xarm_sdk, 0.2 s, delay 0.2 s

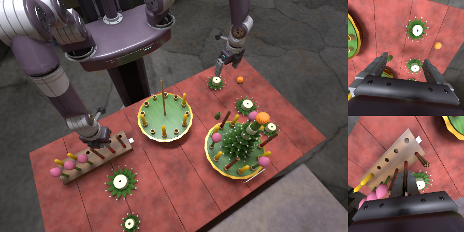R 407 -277 945, 1 0 -100, 50 87 0, 13. L 373 364 1005, 0 0 -100, 0 100 0, 94. Base. Camera 766 -149 1662, -40 23 -89, 50 86 0
right.set_servo_cartesian([407.1, -277.0, 944.8, -180.0, 0.5, 150.2])
right.set_gripper_position(114)
left.set_servo_cartesian([373.5, 363.7, 1004.7, 180.0, -0.2, 180.0])
left.set_gripper_position(850)
base.move(0.0, 0.0, 0.0)

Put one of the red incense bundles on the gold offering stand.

right.set_servo_cartesian([435.9, -242.9, 1007.7, -180.2, 0.6, 148.9])
right.set_gripper_position(0)
left.set_servo_cartesian([372.8, 363.6, 1005.0, 180.0, -0.1, 180.0])
base.move(0.1, 0.1, 0.0)
